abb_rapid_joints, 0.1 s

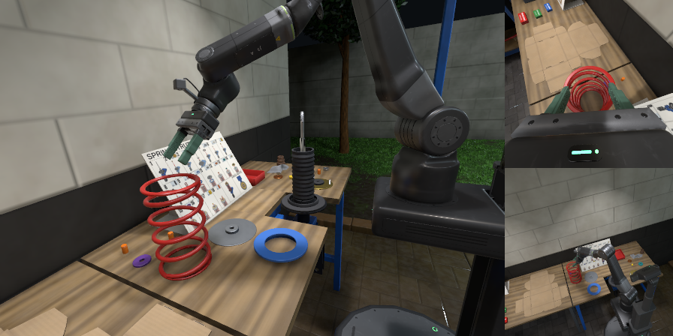R joints -28 37 74 45 41 110, 595 355 289, 24 66 -71, 94 -34 0, 74. Torso joints 518. Base. Camera 165 751 418, 47 -83 -30, -88 -47 -8
MoveAbsJ [-28.2,37.3,74.2,45.4,41.5,110.0], vmax, fine, tool0;
g_MoveTo 73.7;
Set_torso [517.8];
Set_base [0.0,0.0,0.0];

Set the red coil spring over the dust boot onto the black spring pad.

MoveAbsJ [-29.3,40.2,73.3,46.6,39.5,108.9], vmax, fine, tool0;
Set_base [-0.2,0.0,0.0];
